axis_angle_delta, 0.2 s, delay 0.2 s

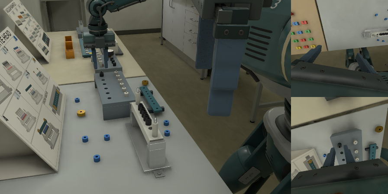R 562 -305 105, 0 1 -100, -94 -34 0, 28. L 273 351 341, 0 0 -100, 0 -100 0, 110. Base. Camera 325 633 458, 7 -89 -46, -100 -7 0

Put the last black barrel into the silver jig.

right position: 0.0 0.0 -1.0; rotation: -0.67 -0.58 -0.46 0.1
left position: 0.0 0.0 0.0
